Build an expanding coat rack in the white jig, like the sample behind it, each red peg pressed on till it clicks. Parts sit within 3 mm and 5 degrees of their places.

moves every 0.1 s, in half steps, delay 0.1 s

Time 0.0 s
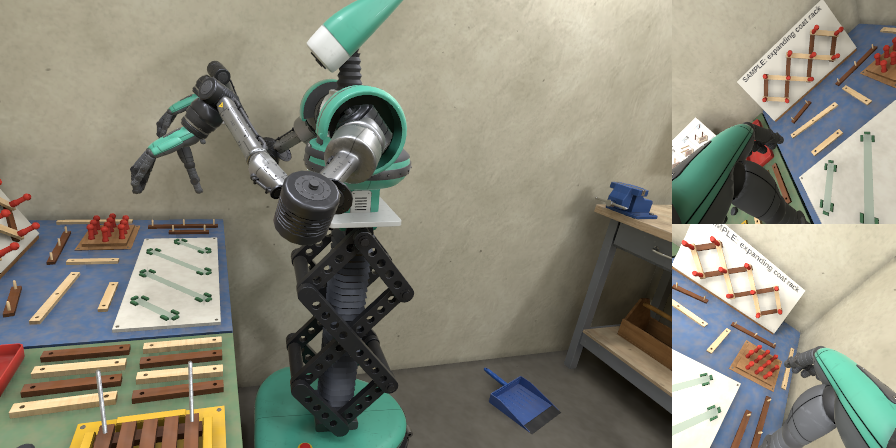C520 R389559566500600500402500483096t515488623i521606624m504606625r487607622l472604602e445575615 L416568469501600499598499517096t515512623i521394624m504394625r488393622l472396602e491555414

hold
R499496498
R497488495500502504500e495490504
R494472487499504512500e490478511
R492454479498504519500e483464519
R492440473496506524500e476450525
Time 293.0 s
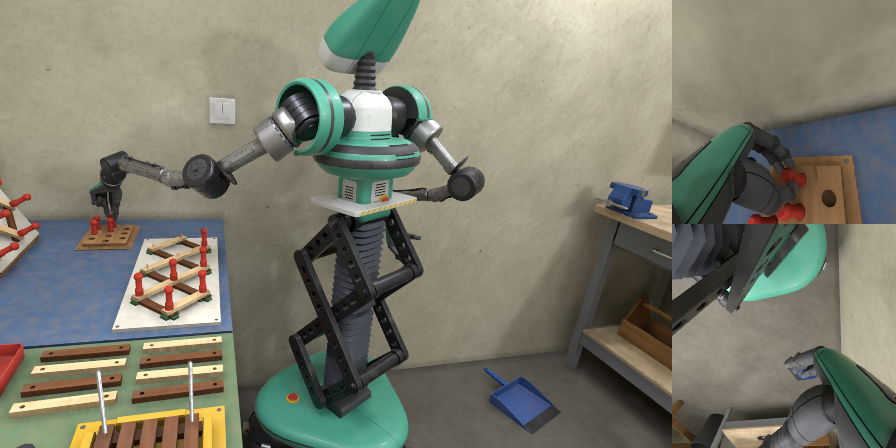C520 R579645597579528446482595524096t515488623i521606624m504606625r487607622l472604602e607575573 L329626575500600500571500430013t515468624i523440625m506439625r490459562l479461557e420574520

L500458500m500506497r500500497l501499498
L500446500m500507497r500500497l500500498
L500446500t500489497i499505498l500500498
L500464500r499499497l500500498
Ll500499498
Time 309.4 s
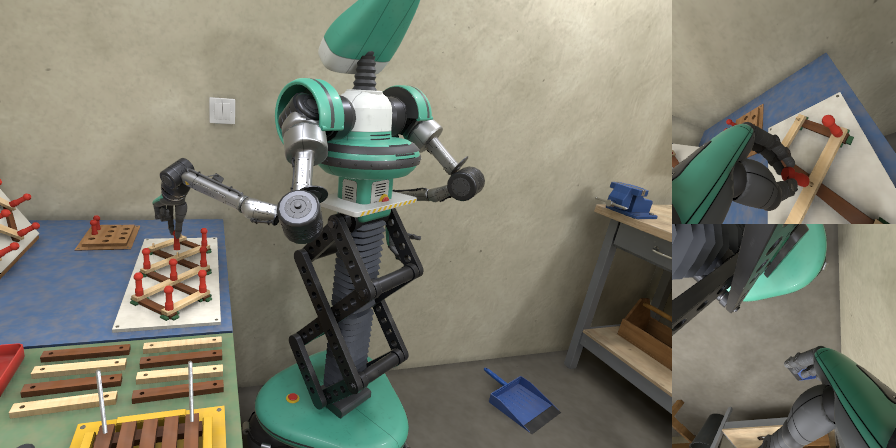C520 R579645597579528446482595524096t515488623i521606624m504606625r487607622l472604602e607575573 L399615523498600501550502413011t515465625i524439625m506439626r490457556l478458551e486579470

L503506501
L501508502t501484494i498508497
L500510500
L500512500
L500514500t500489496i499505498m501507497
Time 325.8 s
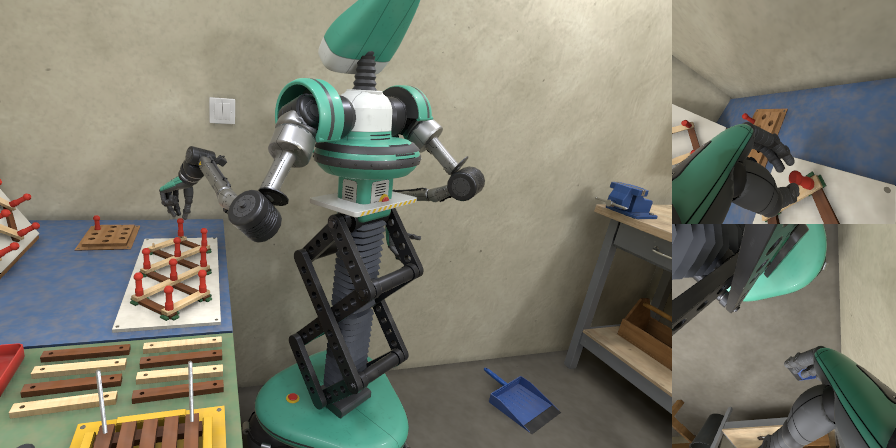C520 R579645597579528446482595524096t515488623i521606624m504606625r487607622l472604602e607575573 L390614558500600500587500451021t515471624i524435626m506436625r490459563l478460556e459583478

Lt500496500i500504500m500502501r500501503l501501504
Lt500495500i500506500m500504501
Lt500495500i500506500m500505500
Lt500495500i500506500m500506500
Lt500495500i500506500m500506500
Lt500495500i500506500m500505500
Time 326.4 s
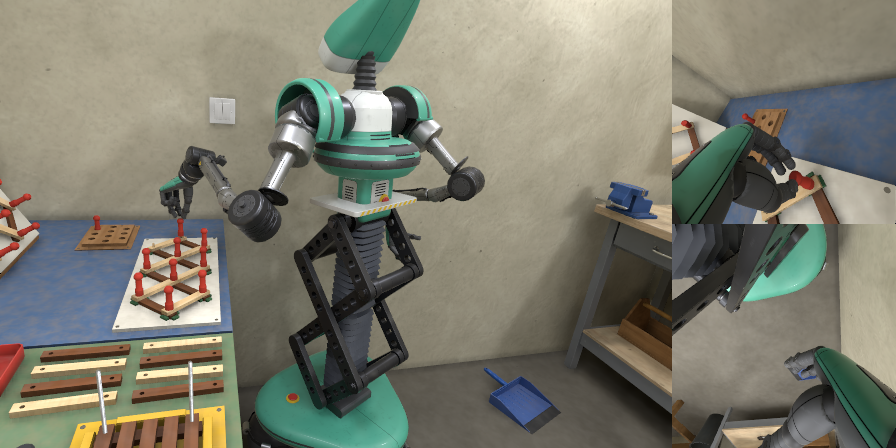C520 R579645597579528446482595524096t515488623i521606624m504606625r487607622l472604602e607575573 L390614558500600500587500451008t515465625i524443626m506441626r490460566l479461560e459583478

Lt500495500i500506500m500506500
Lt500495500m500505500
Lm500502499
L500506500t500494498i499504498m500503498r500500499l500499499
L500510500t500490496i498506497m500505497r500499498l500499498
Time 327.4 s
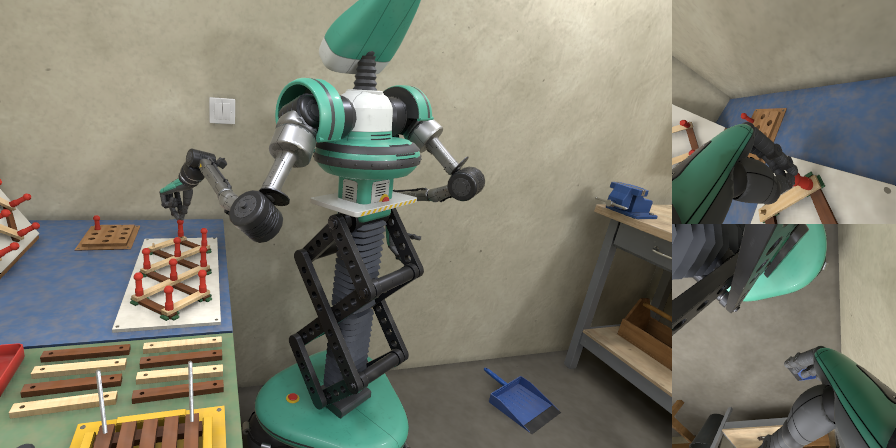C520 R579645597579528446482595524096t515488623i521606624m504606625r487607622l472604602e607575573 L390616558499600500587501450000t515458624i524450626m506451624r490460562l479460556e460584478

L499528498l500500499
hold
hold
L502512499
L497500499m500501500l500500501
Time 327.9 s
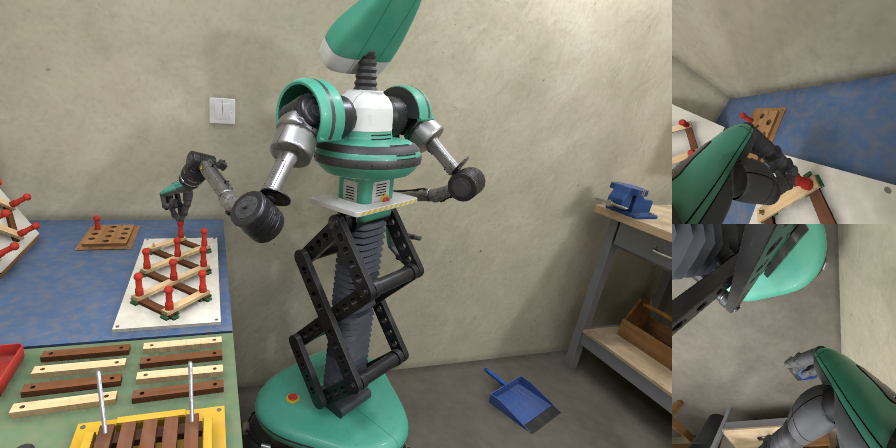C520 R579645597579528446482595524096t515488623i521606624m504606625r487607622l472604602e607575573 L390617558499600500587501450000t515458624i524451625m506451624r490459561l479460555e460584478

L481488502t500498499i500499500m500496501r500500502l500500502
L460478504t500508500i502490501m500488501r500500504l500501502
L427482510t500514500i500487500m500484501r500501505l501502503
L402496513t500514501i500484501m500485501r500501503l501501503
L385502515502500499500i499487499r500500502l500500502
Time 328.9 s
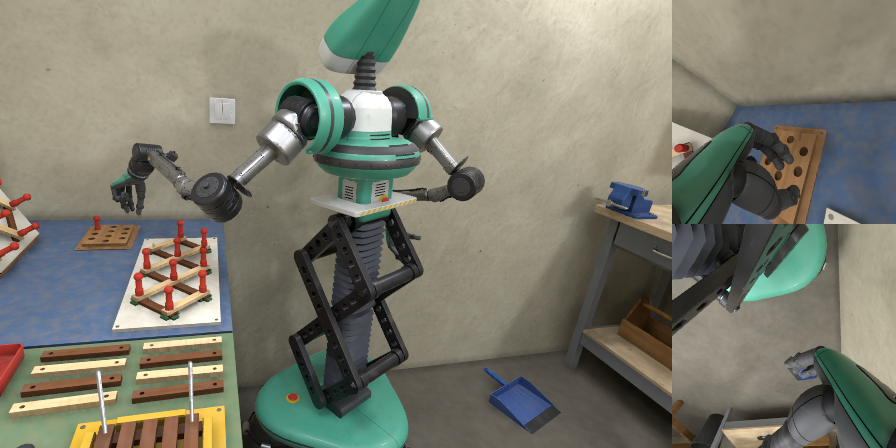C520 R579645597579528446482595524096t515488623i521606624m504606625r487607622l472604602e607575573 L346616564502600500587499450026t515474624i524433626m507432626r490460566l478461560e430578498

L384506518
L392506516
L414508515
L441510511499500503500
L469508506
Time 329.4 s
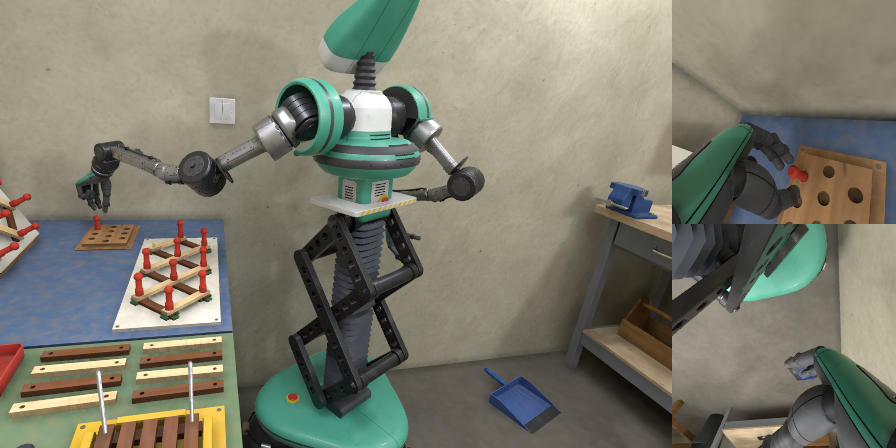C520 R578645597579528446482595524096t515488623i521606624m504606625r487607622l472604602e607575573 L322618567502600500587498450026t515474624i524433626m507432626r490460566l478461560e417570520

L490506503
hold
hold
hold
L499518498
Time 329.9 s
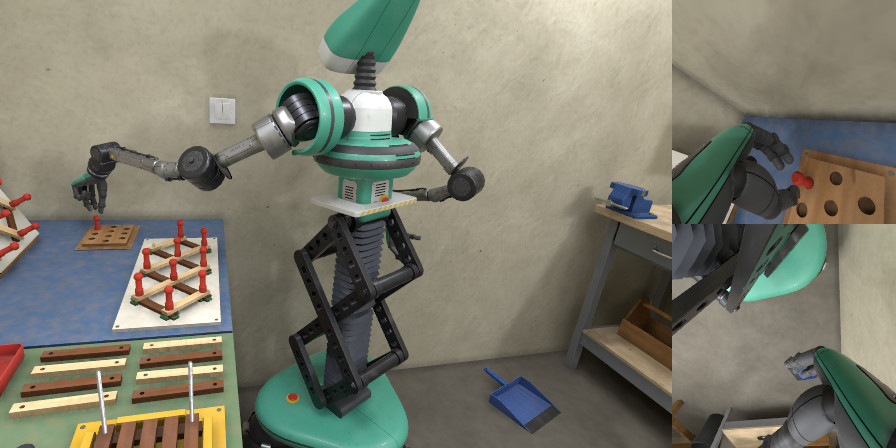C520 R579645597579528446482595524096t515488623i521606624m504606625r487607622l472604602e607575573 L320619567501600500587499450026t515474624i524433626m507432626r490460566l478461560e417569521

L501534497501500502500
L502538499
L500528500
L500514500
hold
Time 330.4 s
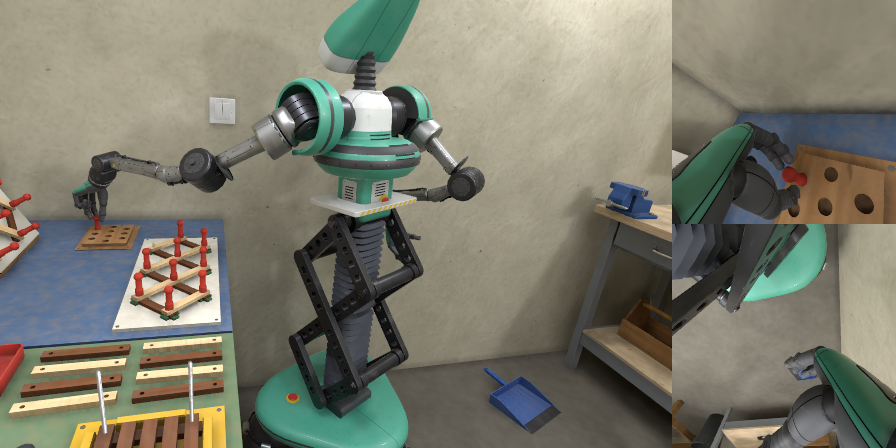C520 R578645597579528446482595524096t515488623i521606624m504606625r487607622l472604602e607575573 L320626567501600500587500450026t515474624i524433626m507432626r490460566l478461560e418570522

L500500500
Lt500497500i500504500m500503500
Lt500495500i500506500m500506500
Li500506500
Lt500496500i500506500m500506500
Lt500496500i500506500m500506500
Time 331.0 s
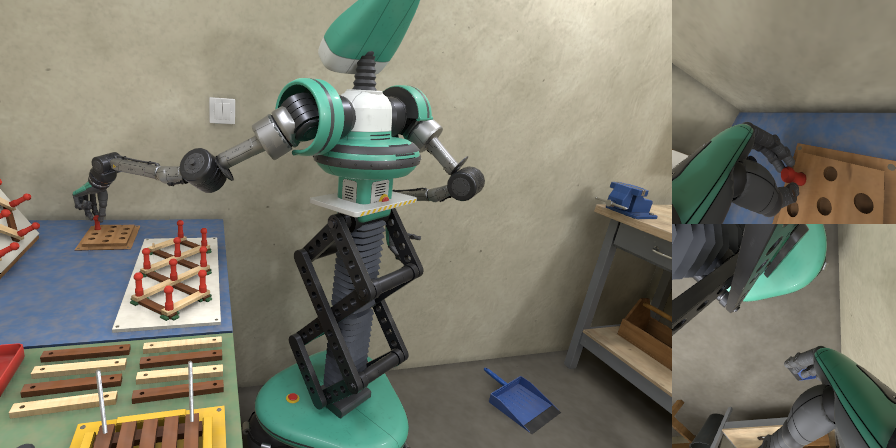C520 R579645597579528446482595524096t515488623i521606624m504606625r487607622l472604602e607575573 L320626567500600500587500450016t515469624i524439626m507438626r490460566l478461560e418570522

Lt500501500i500507500m500506500
Lt500496499i499503499m500502499
Lt501489497i498504498m499503498r500500498l501499498
Lt502481494i498504497m499504497r500500497
Li499506497m499506496l501500497
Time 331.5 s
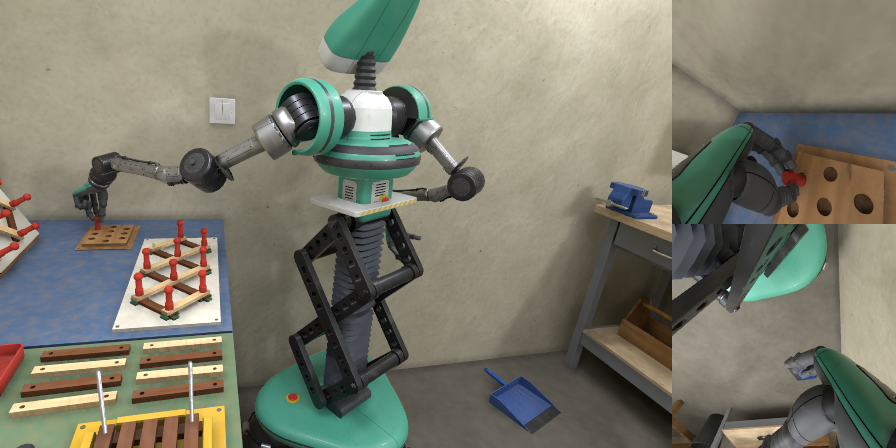C520 R579645597579528446482595524096t515488623i521606624m504606625r487607622l472604602e607575573 L320626567500600500587500450013t515469624i524442626m506441626r490459565l479461559e418571522

L500498500t502483495i499509497m500508496r500500497l501500497
L500494500t501485496i498510497r500500497
L500486500l500500498
L500470500t501485495r500500497l500500498
L500458500
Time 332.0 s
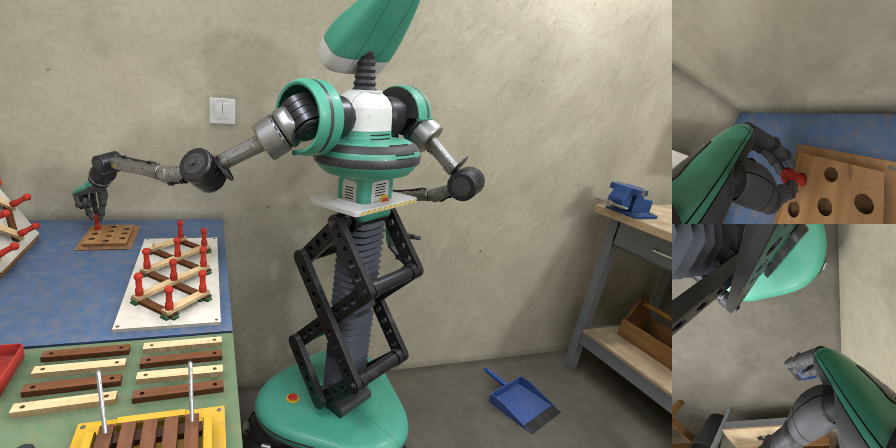C520 R579645597579528446482595524096t515488623i521606624m504606625r487607622l472604602e607575573 L320625567500600500587500450012t515468624i524441626m506440625r491460561l479460555e418570522

L500446500r499500497l500499498
L500446500
L500464500
L500486500500500500500r500499498l500499498
hold
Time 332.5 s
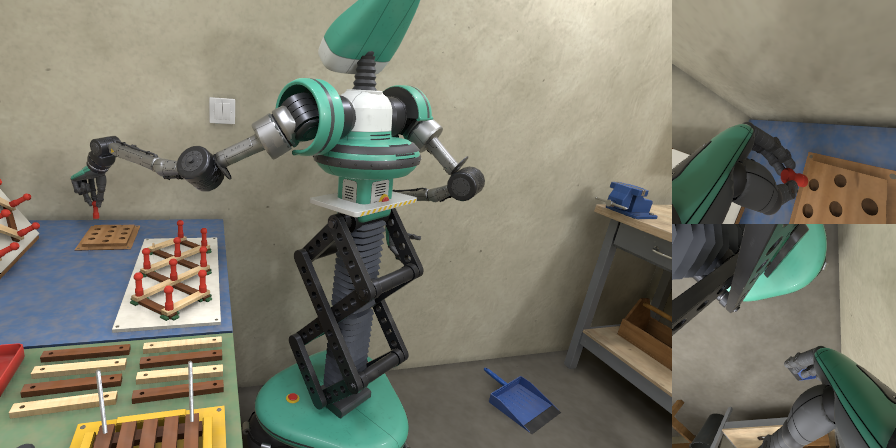C520 R579645597579528446482595524096t515488623i521606624m504606625r487607622l472604602e607575573 L320614567500600500587500450011t515467624i524441626m506440625r490460558l479460553e417569519

hold
L515492490
L537484480r500498499
L562486464499500498500
L582494454
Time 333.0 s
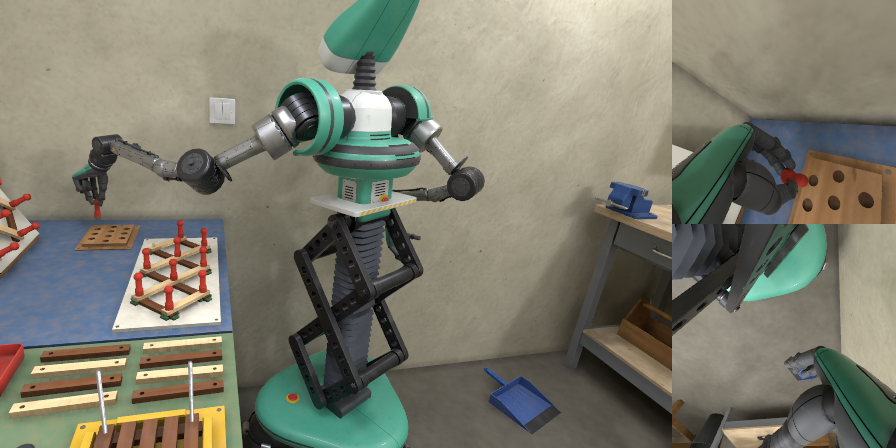C520 R578645597579528446482596524096t515488623i521606624m504606625r487607622l472604602e607575573 L325612565500600500587500450011t515467624i524441626m506440625r490458556l478459551e421572510

L595498448500500496500
L599500448
L601500447498500496500
L601502447497500495500
L601502447
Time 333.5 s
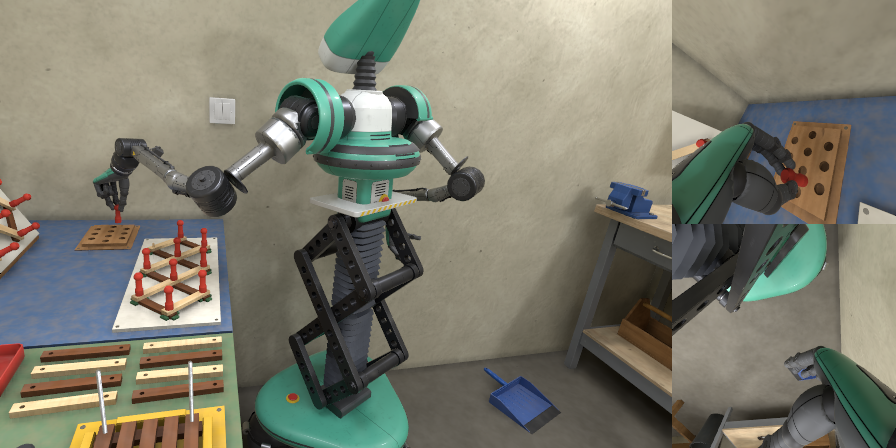C520 R579645597579528446482595524096t515488623i521606624m504606625r487607622l472604602e607575573 L349611551501600499587499451011t515467624i524441626m506440625r490457556l478459551e437575485

L598504446499500494500
L597504447
L589504451
L569512463498500496500
L543520475
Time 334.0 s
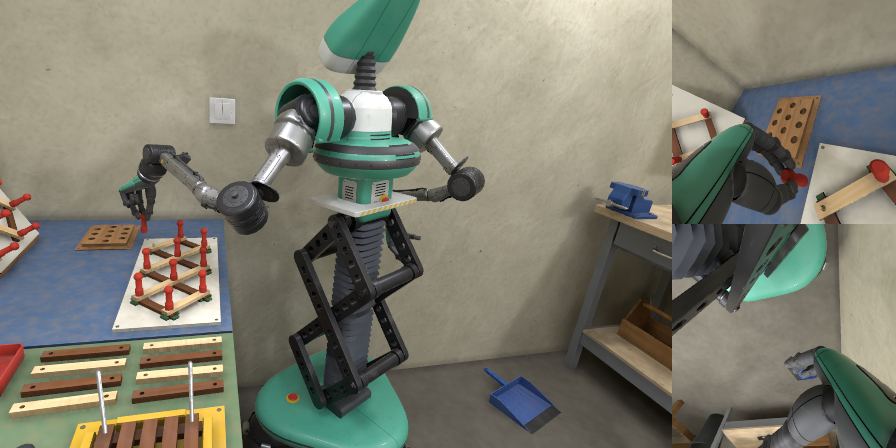C520 R579645597579528446482595524096t515488623i521606624m504606625r487607622l472604602e607575573 L373612538503600499587497451011t515467624i524441626m506440625r490457556l478459551e459579474

L521520488
L507512497
L500506500499500498500
hold
hold
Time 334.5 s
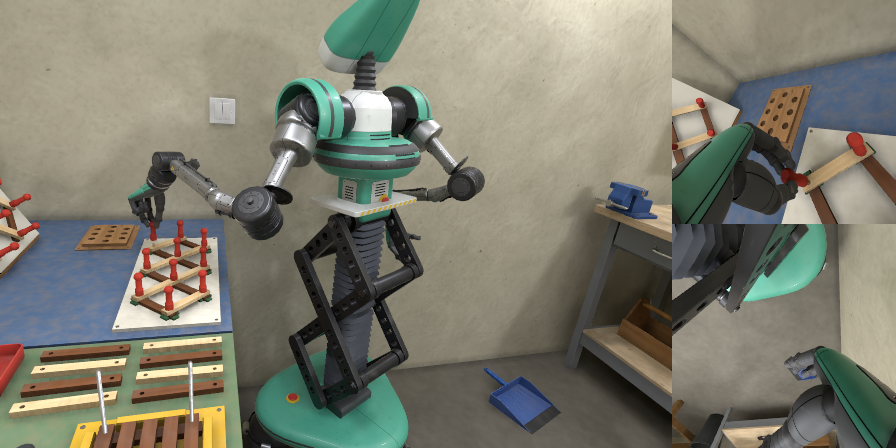C520 R578645597579528446482595524096t515488623i521606624m504606625r487607622l472604602e607575573 L377615536505600498587495450011t515467624i524441626m506440625r490457556l478459551e462580474

hold
L500500500
L500504500
L500508500
L500510500
L500512500
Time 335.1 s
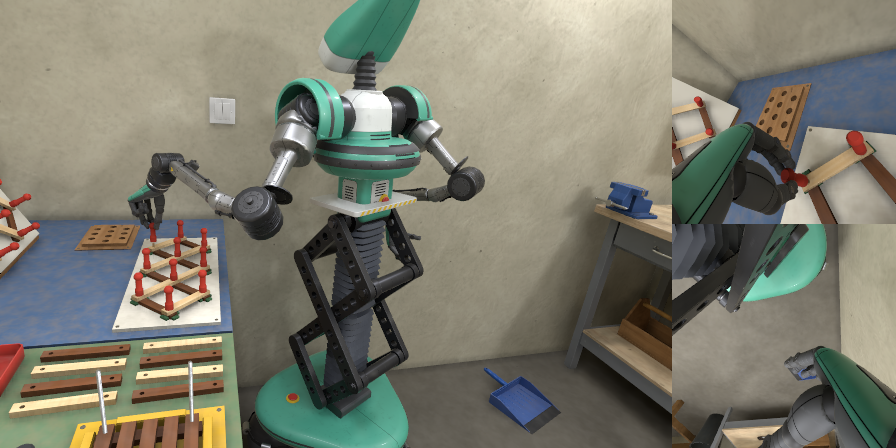C520 R579645597579528446482595524096t515488623i521606624m504606625r487607622l472604602e607575573 L377617536505600498587495451011t515467624i524441626m506440625r490457556l478459551e462580474

L500512500
L500512500t501484495m499507498
L500510500
L500508500
hold
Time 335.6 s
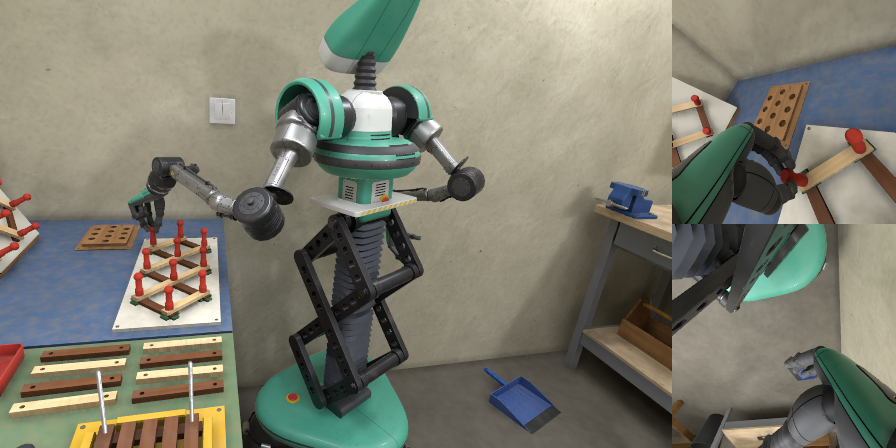C520 R579645597579528446482595524096t515488623i521606624m504606625r487607622l472604602e607575573 L377619536504600498587495450011t514467624i524441626m505440626r490457556l478459551e462580474

hold
L502502499
L502500499
L502502499
L502506499
L502508499
L502510499
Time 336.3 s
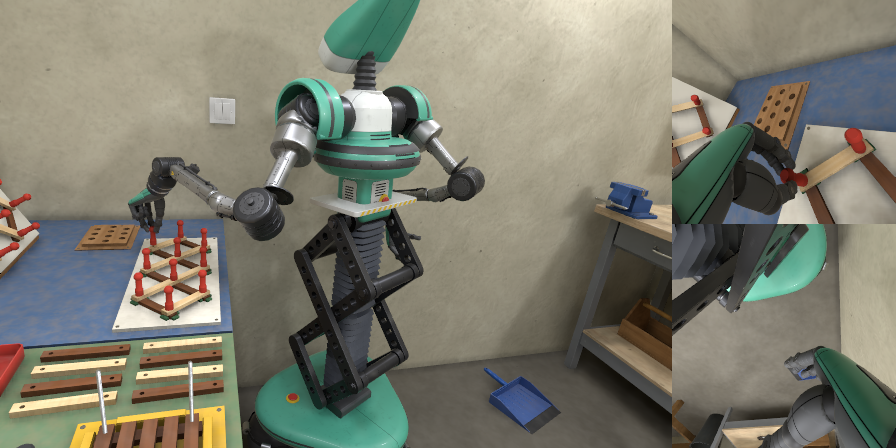C520 R579645597579528446482595524096t515488623i521606624m504606625r487607622l472604602e607575573 L377619536504600498587495450011t514467624i524441626m505440626r490457556l478459551e463581474

L500508500
hold
hold
L500500500500500500500
hold
hold
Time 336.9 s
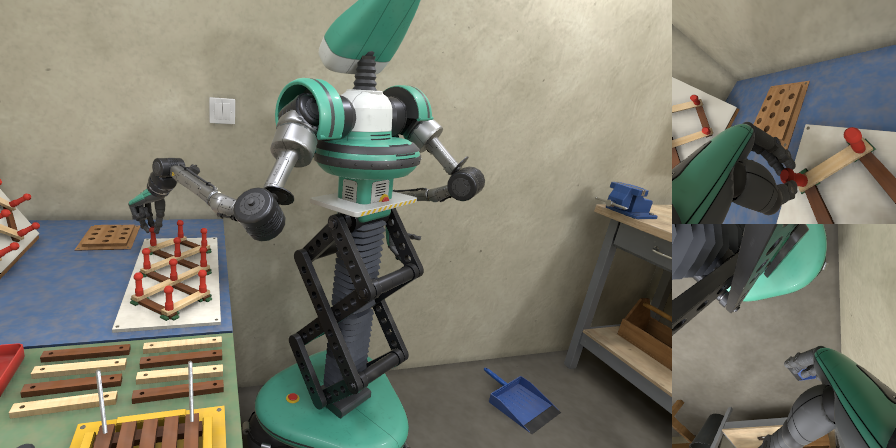C520 R579645597579528446482595524096t515488623i521606624m504606625r487607622l472604602e607575573 L377619536504600498587496450011t514467624i524441626m505440626r490457556l478459551e463581474

hold
L500500500
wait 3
Lt502485495i499509497
Lt501493498i499504499m500503499
Lt500501500i499500500m500499500
Li499499500
Lt500501500i500498500m500498500
Lt500502500i500498500m500498500
Lt500503500i500497500m500496500
Lt500503500i500497500
Lt500501500i500496500r500501502l500501502
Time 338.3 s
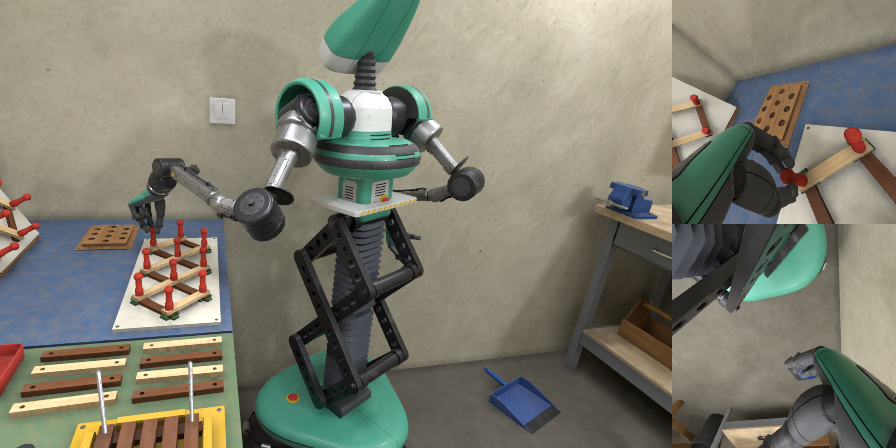C520 R579645597579528446482595524096t515488623i521606624m504606625r487607622l472604602e607575573 L377619536504600498587495450020t514472624i523437626m505436626r490457556l478459551e463581474

Lt501500500r500502506l500502505
Lt501499500i500499499r500501505l500501504
L500486500m501500499r500501503
L499466498i500502499m501502499r500501506l501501505
L499464498t500495500i500504500m501506500l501501504
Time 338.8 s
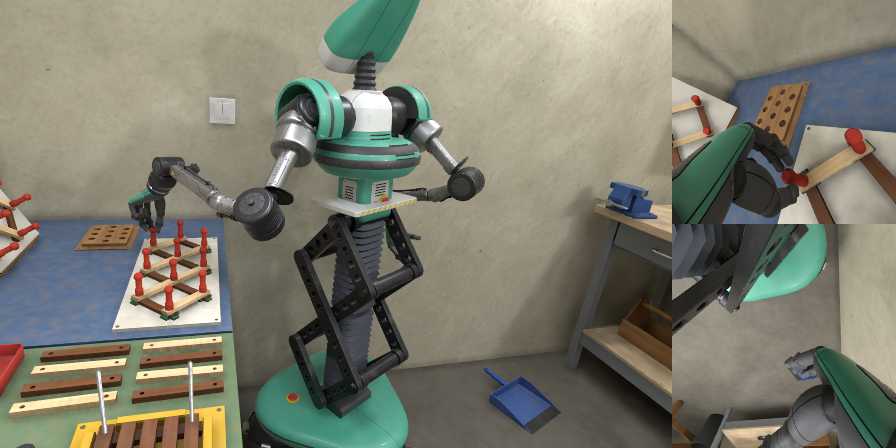C520 R579645597579528446482595524096t515488623i521606624m504606625r487607622l472604602e607575573 L377616536504600498587496451021t515471624i523436625m506435625r490459562l478460556e462580474

L500480500m500505500
Lt500495500i500503500m500505500
Lt500496500i500504500m500506500
Lt500496500i500504500
Lt500496500i500504500m500505500
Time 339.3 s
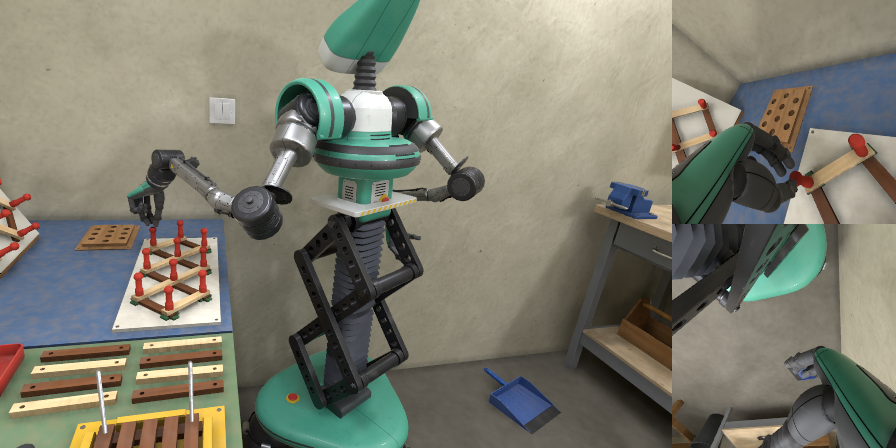C520 R579645597579528446482595524096t515488623i521606624m504606625r487607622l472604602e607575573 L377614536504600498587496450007t515465624i523441625m507444626r490460566l479461559e462580474

Lt500496500i500504500m500506500
Lt500496500i500504500
Lt500496500i500504500
Lt500495500i500505500
L500502500t500496499i500502500m500502499r500500499
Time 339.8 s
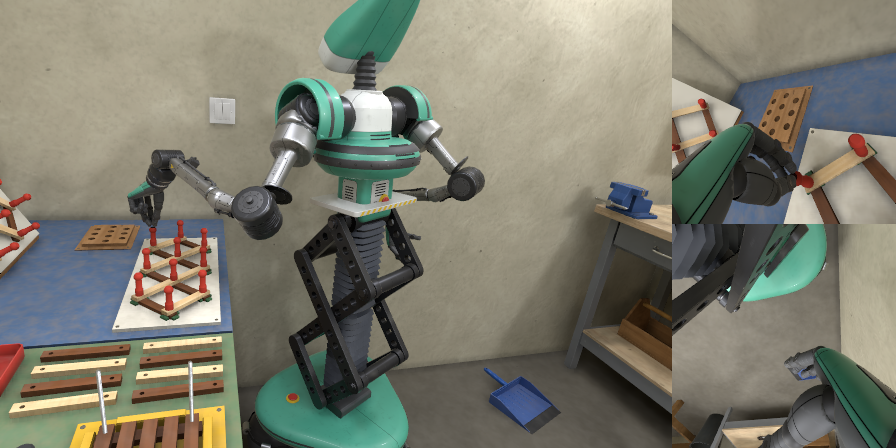C520 R579645597579528446482595524096t515488623i521606624m504606625r487607622l472604602e607575573 L377614536504600498587496450000t515460625i524447625m507449626r490460566l479461559e462580474

L502508499t501490496i499504498m499505497r500500498l500499498
L502514499t500492497i499503498m499504497r500500497l501500497
L500514500t500496499i500501500m500502499r500500497l501500497
L500514500i500501500r500500497l500500498
L500518500t500493498i499503499m500505500l500499498
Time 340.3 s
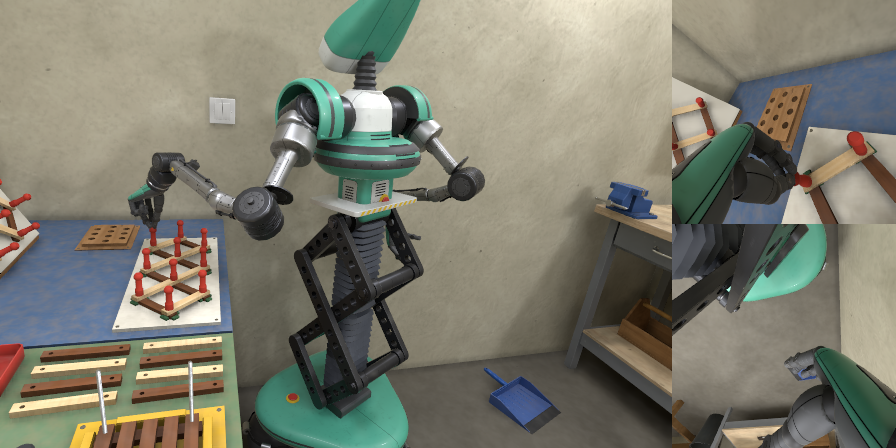C520 R579645597579528446482595524096t515488623i521606624m504606625r487607622l472604602e607575573 L377616536504600498587496450000t515458624i524448625m506452624r490460563l479461556e462580474

L500522500499500498500r500499498
L500526500
L500524500
hold
hold
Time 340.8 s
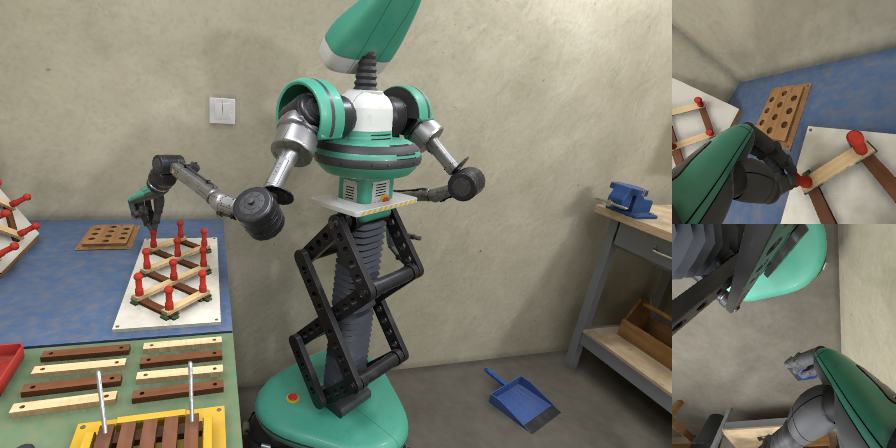C520 R579645597579528446482595524096t515488623i521606624m504606625r487607622l472604602e607575573 L377617536503600498587496450000t516460625i523449625m506454624r491459561l479460555e462580474

L501510497
L501498497t500492497m500501500
L502474499t500498498i501497500m500496500r499500501l500500501
L500448496t499509500i501488501m501485501r499500502l500501502
L499422479t499516500i502484501m501481500r500501505l500502503
L497412457t499503501i500498501m500495501l500502503
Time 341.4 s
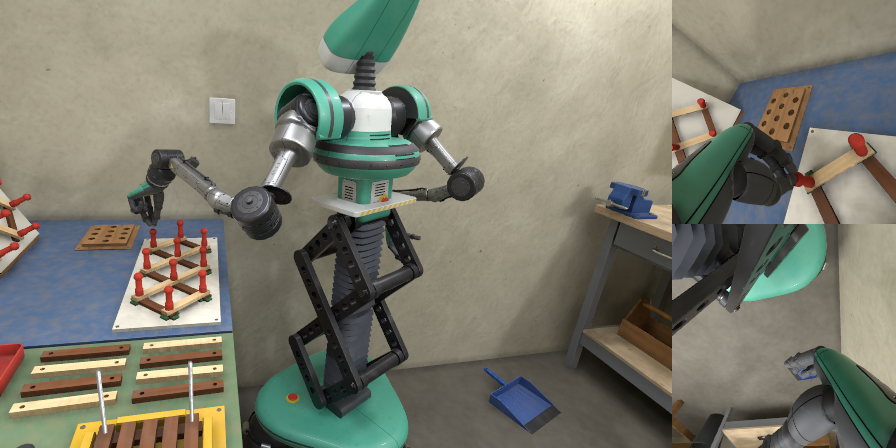C520 R578645597579528446482595524096t515488623i521606624m504606625r487607622l472604602e607575573 L377610535504600498587495450003t515462624i524443625m507445625r490459562l479460556e461579473

L494424427t500503500i500499500m499497500r500500502l500500502
L490444405t500504500i499496500m499495500r500500501
L490458392t500513499i500487499m500487499l500499501
L489460388t500517500i500483500m500483500
L490460390t500518500i500482500m500482500
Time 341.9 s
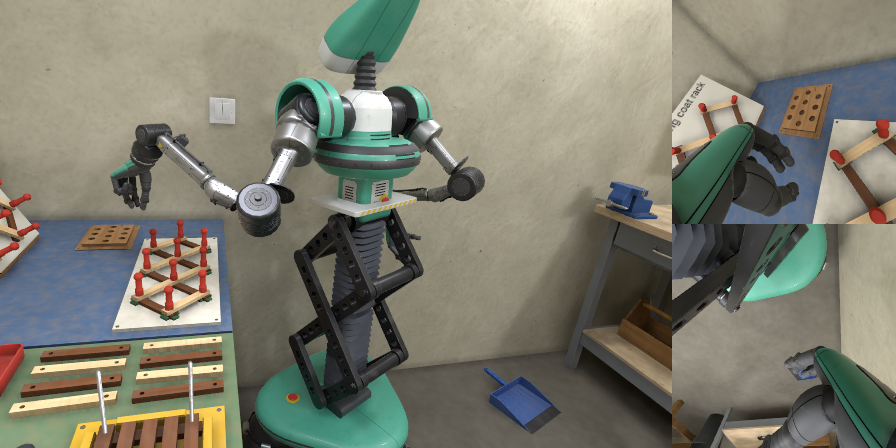C520 R579645597579528446482595524096t515488623i521606624m504606625r487607622l472604602e607575573 L375594514504600498587495450029t515475624i524431625m506431625r490460566l478461559e464576470

L490460392t500518500i500482500m500482500
L490464401t500519500i500482500m500482500
L491470416t500519500i500482500m500482500
L496480449t500518499i500484499m500482500
hold
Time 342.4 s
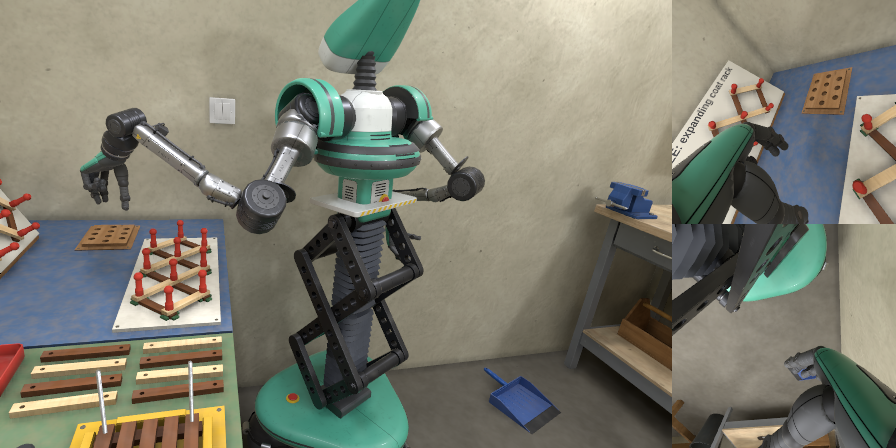C520 R579645597579528446482595524096t515488623i521606624m504606625r487607622l472604602e607575573 L372585489504600498587495450087t515504625i524402626m506403626r490460566l478461559e464573468

Li500495499
hold
hold
hold
hold
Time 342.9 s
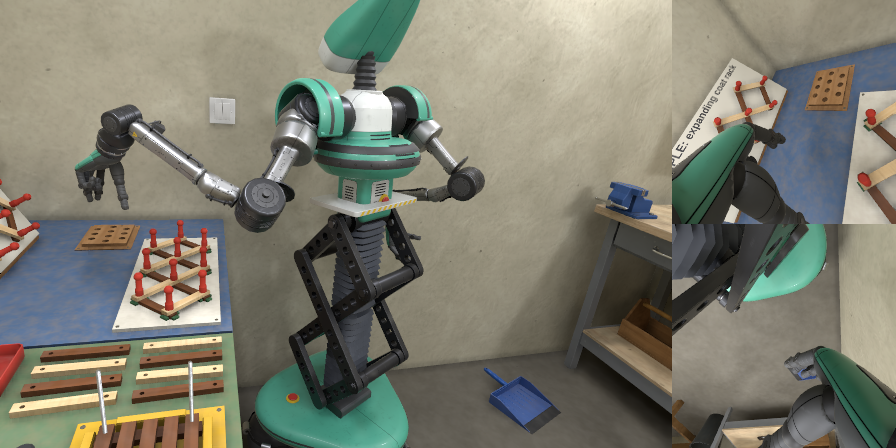C520 R579645597579528446482595524096t515488623i521606624m504606625r487607622l472604602e607575573 L372584488505600498587495450096t515512623i524396625m506394625r490460566l478461559e463573468

hold
hold
hold
hold
hold
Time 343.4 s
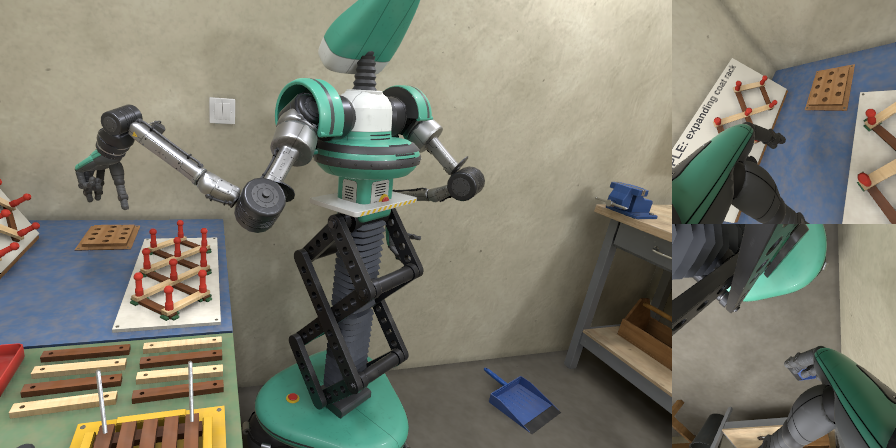C520 R579645597579528446482595524096t515488623i521606624m504606625r487607622l472604602e607575573 L372584488505600498587495450096t515512623i524396625m506394625r490460566l478461559e463573468

hold
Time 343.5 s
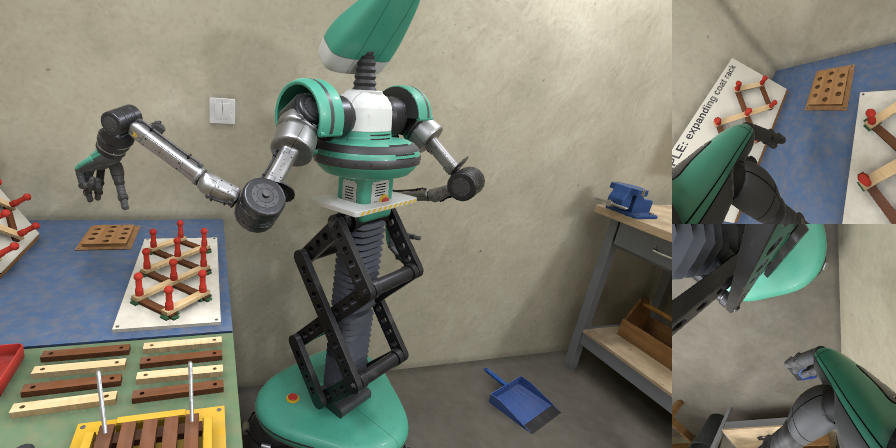C520 R579645597579528446482595524096t515488623i521606624m504606625r487607622l472604602e607575573 L372584488505600498587495450096t515512623i524396625m506394625r490460566l478461559e463573468

hold
hold
hold
hold
hold
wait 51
done
